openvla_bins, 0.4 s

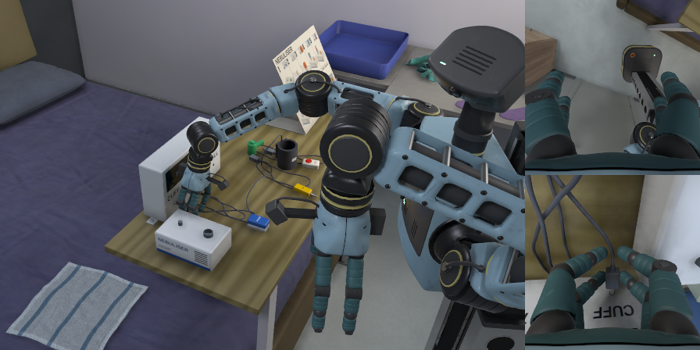R -190 89 1379, -18 82 55, -40 44 -80, 10, tips 18 -13 131, 19 13 131, -19 15 132, -19 -15 132. L 90 140 663, -4 81 58, 6 -58 81, 112, tips 19 66 131, 19 -66 131, -19 -66 131, -19 66 131. Base. Camera 932, 4 -81 -58

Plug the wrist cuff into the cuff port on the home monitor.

125 127 129 129 127 130 22 128 128 128 128 128 128 128 127 127 128 129 128 128 128 128 128 128 128 255 128 128 128 128 128 128 128 128 128 128 128 128 128 128 128
